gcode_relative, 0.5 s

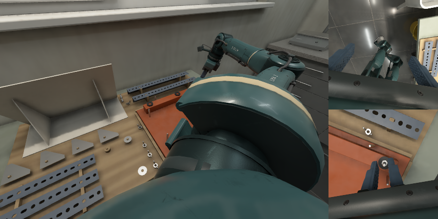R 215 -749 114, 29 1 -96, 8 -100 1, 20. L 278 366 289, 1 0 -100, 62 -78 1, 110. Base. Head -60 43. Camera 71 -72 481, 37 -63 -68, -87 -50 0

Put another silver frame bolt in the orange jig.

T1 G91 G1 X0.1 Y0.3 Z19.1
